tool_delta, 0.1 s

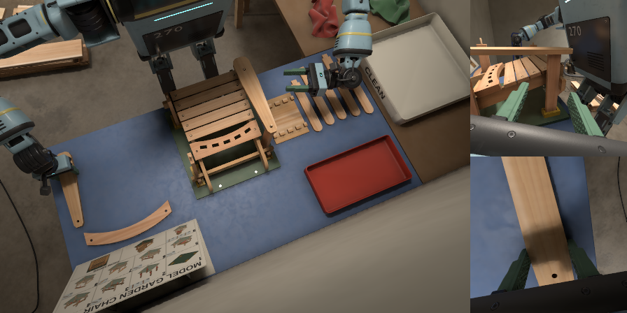R -568 1100 251, 0 100 0, -94 0 -35, 55. L 210 940 550, -100 2 -3, -3 19 98, 60. Base. Camera 1112, 3 96 28, 100 -3 0

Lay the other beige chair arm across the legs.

R501500494500500500490 L500500500 B500500500
